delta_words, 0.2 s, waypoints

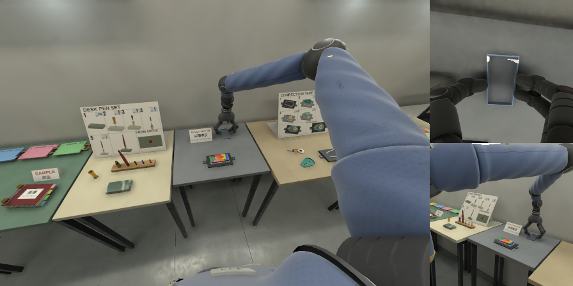R 74 652 804, 0 100 0, 98 0 22, 49, tips 0 -36 160, 15 35 161, -15 35 161. Camera 1444, 0 68 73, 100 0 0

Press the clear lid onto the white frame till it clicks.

R left 1 down 3 tipaway 0 close 15t500502500i500498500m500499500
